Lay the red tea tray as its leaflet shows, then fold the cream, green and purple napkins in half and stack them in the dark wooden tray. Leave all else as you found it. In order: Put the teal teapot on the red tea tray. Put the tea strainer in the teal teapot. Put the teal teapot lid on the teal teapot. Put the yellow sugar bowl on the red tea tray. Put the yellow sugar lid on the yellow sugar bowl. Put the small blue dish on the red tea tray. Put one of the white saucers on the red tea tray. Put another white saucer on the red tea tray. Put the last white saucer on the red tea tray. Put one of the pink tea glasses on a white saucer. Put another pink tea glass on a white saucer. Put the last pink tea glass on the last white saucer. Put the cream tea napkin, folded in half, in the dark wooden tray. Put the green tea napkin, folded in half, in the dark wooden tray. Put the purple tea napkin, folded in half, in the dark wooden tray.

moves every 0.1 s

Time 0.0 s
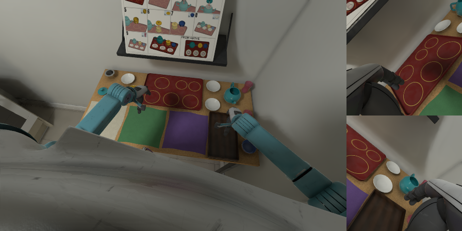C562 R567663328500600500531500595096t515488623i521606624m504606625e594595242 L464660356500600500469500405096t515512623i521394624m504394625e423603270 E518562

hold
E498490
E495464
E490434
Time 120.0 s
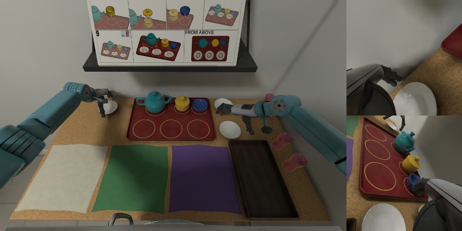C552 R568636345499600502426498568096t515464607i521630607m504630608e612582263 L417645380500600500499500400096t515521618i521386619m504386620e410578286 E500552

L500507501t500497502
L500504501t500502500m500501501
Lt500501499i500505502m500503501
Lt500501499i501500500m500501500
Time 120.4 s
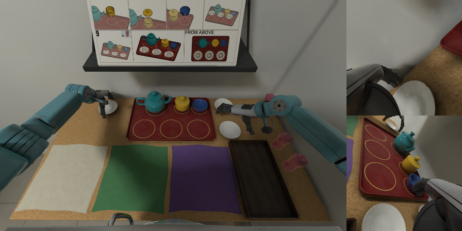C552 R568636345499600502426498568096t515464607i521630607m504630608e612582263 L417646380500600500500500400096t515520619i521391622m504388622e412578287 E500552

Lt500498501i500499500
Lt500497502i500500501m500502502
Lt500492504i500507503m500508503
Lt500488505i500513504m500512503
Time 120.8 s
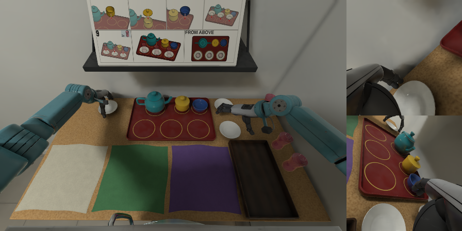C552 R568636345499600502426498568096t515464607i521630607m504630608e612582263 L417646380500600500500500400096t515515621i521394623m504393624e412578287 E500552

Lt500489504i500512503m500512502
Lt500492502i500508501m500506500
Lt500493501i500502500m500504500
Lt500502500i500503501m500499500
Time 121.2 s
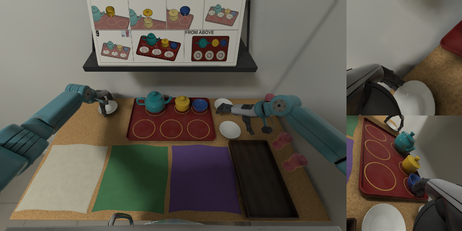C552 R568636345499600502426498568096t515464607i521630607m504630608e612582263 L417646380500600500500500400091t515508624i521401625m504402625e412578287 E500552

Lt501498501i500506502m500501501
Lt501493502i500509502m500503501
Lt500491502m500503500
Lt500488503i500510501m500506500
Li499510500
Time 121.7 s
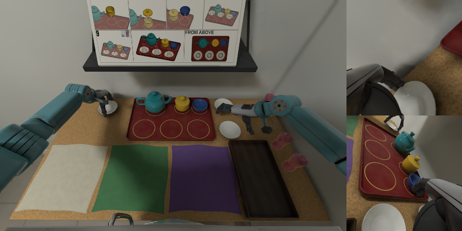C552 R568636345499600502426498568096t515464607i521630607m504630608e612582263 L417646380500600500500500400090t515509624i521403626m504403626e412578287 E500552

hold
Lt501487503m500503500
Li500508501
hold
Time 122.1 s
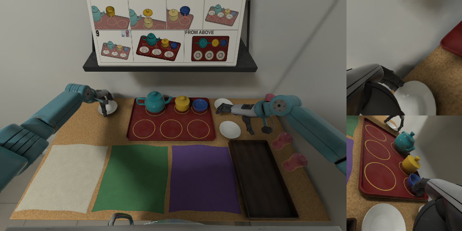C552 R568636345499600502426498568096t515464607i521630607m504630608e612582263 L417646380500600500500500400089t515509624i521404625m504405626e412578287 E500552

hold
L500497499
L500493499
L500488499
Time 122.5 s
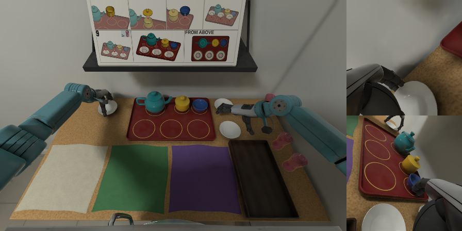C552 R568636345499600502426498568096t515464607i521630607m504630608e612582263 L417645380500600500499500400086t515507625i521405625m504406626e411578286 E500552

L501485497500501500500i500509501m500503500
L504485492500504500500t500494501i500503501
L507487486500506500500i500501500
L508492484500507500500i500499500
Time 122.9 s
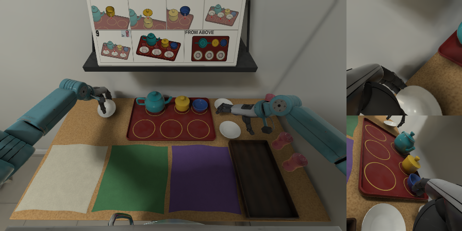C552 R568636345499600502426498568096t515464607i521630607m504630608e612582263 L418639377500600500496500400071t516496627i521412627m504408626e405578282 E500552

L505497491i500504499m500503499
L502500498i499500500m500500499
Lt500511497i500491499m500495499
L500500500t500507497m500494500
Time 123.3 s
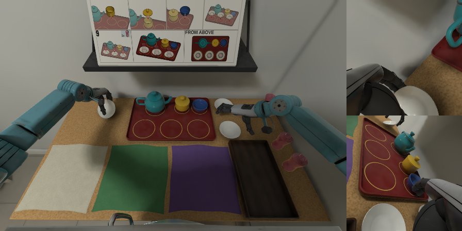C552 R568636345499600502426498568096t515464607i521630607m504630608e612582263 L420638374500600500491500400072t516497627i521411626m504408625e402579280 E500552

hold
Lt500503499i500496500m500497501
L499502499501500500500t500504500i500496500m500496500
L498504498t500501500i500499500m500499500
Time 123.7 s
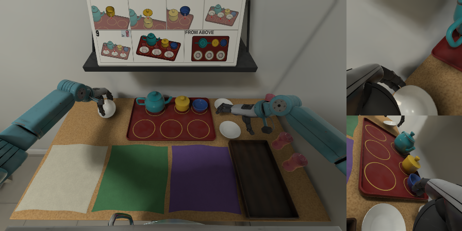C552 R568636345499600502426498568096t515464607i521630607m504630608e612582263 L420638374500600501491501400087t515504624i521402625m504402625e402579280 E500552

L498505498501500500500t500504500i500496500m500496500
L499505499t500501500i500499500m500499500
L500505499t500505499i500496499m500495500
L501504499t500502500i500499500m500499500
